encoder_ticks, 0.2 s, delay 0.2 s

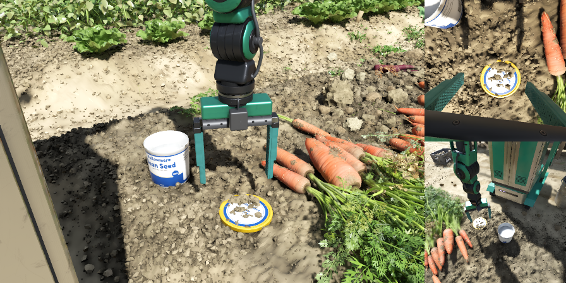R joints -8 96 -5 83 -5 1 -37, 750 -24 195, 0 0 -100, 71 -71 0, 128. Camera 296 -369 585, 65 59 -48, 65 -76 -4
1958,3142,1988,2987,1991,2054,1632,128

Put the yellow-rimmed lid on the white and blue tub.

1983,3184,1974,2937,1977,2060,1616,128
